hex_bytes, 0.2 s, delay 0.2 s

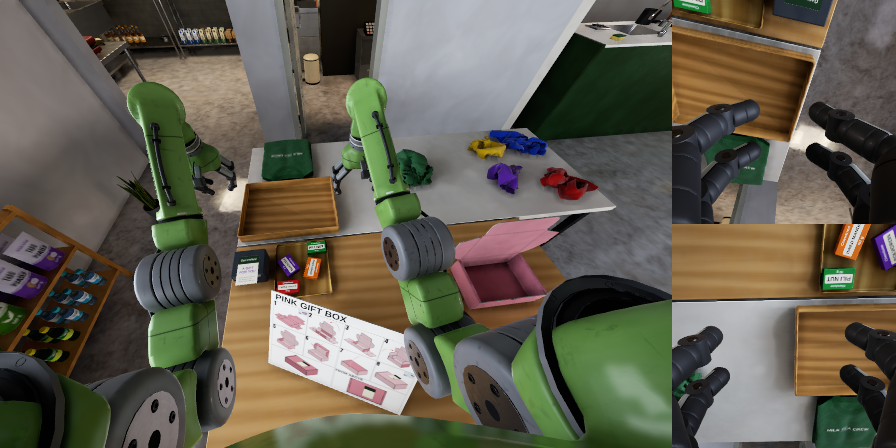R 59 471 494, -1 100 9, -99 0 -13, 91, tips 18 -53 147, 18 54 147, -18 54 147, -18 -54 147. L -331 446 469, -3 97 24, -96 4 -29, 36, tips 18 26 146, 18 -26 146, -18 -26 147, -18 26 146. Base. Camera 1648, 0 81 59, 100 0 0

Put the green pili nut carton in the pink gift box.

81F89590680080080046E8008008008008008008008008008008008007F880E809800800800B76800800800800800800800800800800800800800800800
